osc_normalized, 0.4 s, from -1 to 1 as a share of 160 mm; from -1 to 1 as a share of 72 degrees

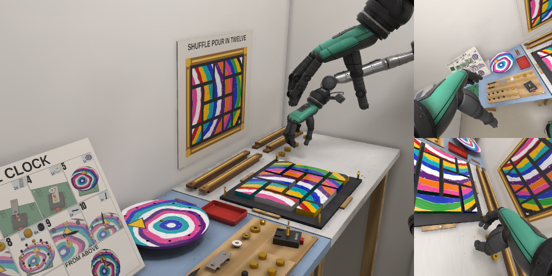R 469 -390 69, -1 0 -100, 82 57 -1, 35, tips 15 22 125, 24 71 125, 7 73 125, -10 40 66, -22 40 59. L 376 308 387, 0 0 -100, -100 0 0, 96, tips 15 12 123, 21 -106 124, 4 -106 125, -13 -107 122, -28 -104 102. Base. Camera 364 1119 574, 26 -91 -32, -96 -28 1

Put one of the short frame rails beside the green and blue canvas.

[0.267, -0.686, -0.002, -0.002, -0.004, -0.445, 0.33, 0.000, 0.007, -0.003, 0.000, -0.008, -0.003, 0.000, -0.007, -0.003, 0.000, 0.000, 0.000, 0.000, 0.000, 0.000, 0.000, 0.000, 0.000, 0.000, 0.000, 0.000, -1.00, 0.000, 0.000, 0.000, 0.000, 0.000, 0.000, 0.000, 0.000, 0.000, 0.000, 0.000, 0.000, 0.000, 0.000, 0.000, 0.000, 0.000, 0.000]
